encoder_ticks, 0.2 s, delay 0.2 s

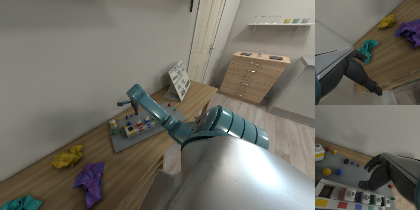R joints 26 30 6 107 4 -100 40, 495 -461 913, -1 -1 -100, 68 -74 0, 41, tips 15 19 124, 24 75 125, 7 75 125. L joints 12 9 -17 144 0 -114 19, 374 179 914, -6 0 -100, -100 0 6, 96, tips 15 12 123, 21 -106 124, 4 -106 125. Torso joints 301. Base. Head -60 38. Camera 114 -75 1370, 39 -68 -61, -87 -50 0
2341,2393,2119,3268,2098,911,2499,41,15,19,124,24,75,125,7,75,125,2187,2152,1856,3685,2043,752,2263,96,15,12,123,21,-106,124,4,-106,125,301,0,0,2048,1365,2479

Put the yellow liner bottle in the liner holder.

2517,2264,1967,3070,1925,893,2645,42,16,19,124,24,76,125,7,75,125,2187,2152,1858,3685,2044,753,2262,96,15,12,123,21,-106,124,4,-106,125,301,0,0,2048,1365,2480
